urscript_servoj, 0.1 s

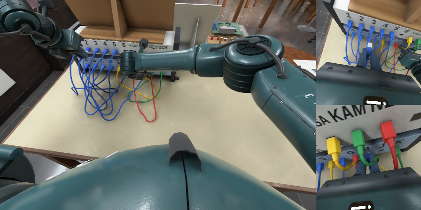R joints 89 -15 -111 61 -130 66 -87, 591 142 73, 73 0 -69, 1 -100 0, 13. L joints 117 75 -112 117 -109 63 -132, 504 342 190, 60 0 -80, 1 -100 1, 13. Torso joints 342. Base. Head 8 52. Camera 104 11 462, 61 9 -79, 14 -99 0
servoj([1.5584, -0.2660, -1.9303, 1.0576, -2.2712, 1.1563, -1.5190]) # right
rq_move(225) # right
servoj([2.0348, 1.3137, -1.9579, 2.0502, -1.8944, 1.1035, -2.3106]) # left
rq_move(225) # left
set_torso([0.342])
set_base([0.000, 0.000, 0.0000])
set_head([0.1404, 0.9084])

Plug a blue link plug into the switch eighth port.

servoj([1.5495, -0.2767, -1.9285, 1.0144, -2.2567, 1.1410, -1.5494]) # right
rq_move(255) # right
servoj([2.0329, 1.3108, -1.9588, 2.0452, -1.8929, 1.1013, -2.3126]) # left
rq_move(255) # left
